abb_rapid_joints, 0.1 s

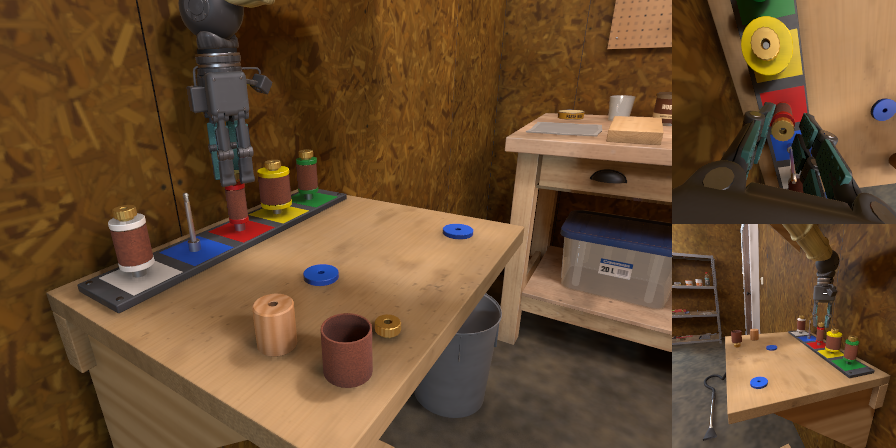R joints 127 19 5 66 -17 -62 139, 925 -420 996, 0 0 -100, -62 79 0, 35. Torso joints 602. Base. Camera 631 208 1165, 19 -91 -37, -98 -19 -4
MoveAbsJ [127.4,18.5,5.2,65.8,-17.3,-61.8,138.5], vmax, fine, tool0;
g_MoveTo 35.2;
Set_torso [602.3];
Set_base [0.0,0.0,0.0];

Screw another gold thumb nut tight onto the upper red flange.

MoveAbsJ [126.9,21.2,9.9,65.7,-23.6,-62.7,118.9], vmax, fine, tool0;
Set_torso [603.3];
Set_base [-0.1,0.0,0.0];
